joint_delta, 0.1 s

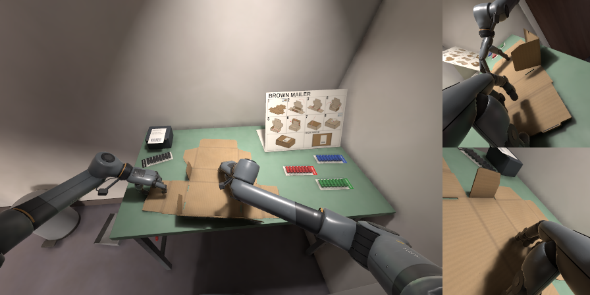R joints 31 33 -59 97 16 -55 47, 567 -30 16, 3 0 -100, 92 39 3, 96, tips 17 -12 122, 29 106 123, 6 107 124, -18 107 121. L joints 26 60 -47 67 -55 65 77, 509 269 22, 1 -18 -98, -8 98 -18, 37, tips 17 -9 114, 27 -82 114, 6 -44 75, -13 -40 67. Torso joints 716. Base. Head -1 45. Camera 128 0 654, 71 -1 -70, -1 -100 0

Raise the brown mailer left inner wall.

R493496495483494516502491t502505501m500498501r500500500 L487485522481546529466485t501495498i500500500m500500500r500500500 B500500500
